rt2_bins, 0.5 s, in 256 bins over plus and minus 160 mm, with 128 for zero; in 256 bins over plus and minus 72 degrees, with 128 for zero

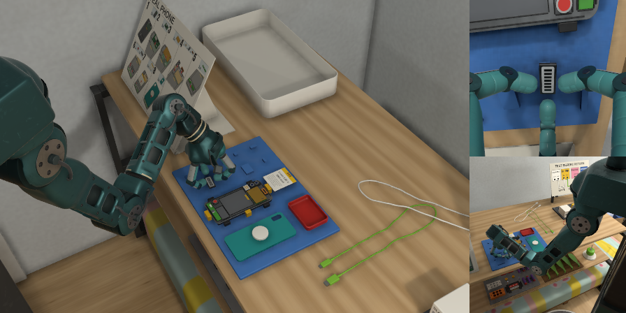R 499 -31 23, -1 0 -100, -38 93 0, 26, tips 0 -21 136, 18 11 137, -19 11 137. Base. Camera -262 -603 1041, 60 38 -70, 49 -87 -5

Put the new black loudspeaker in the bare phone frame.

0 128 128 125 128 128 128 226 128 133 129 124 125 128 132 126 128 128 128 128
